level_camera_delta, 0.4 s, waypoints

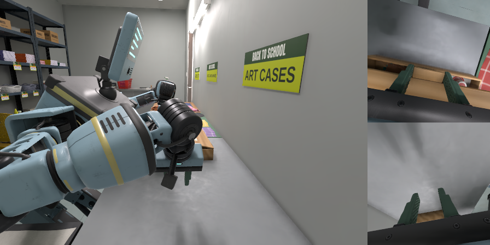R -12 268 457, -2 88 47, -100 1 -7, 39. L -134 269 1017, -22 98 0, -7 -1 100, 60. Base. Camera 398, 0 23 97, 100 -2 0

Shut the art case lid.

R500500500 L494529500500500507497 B500500500
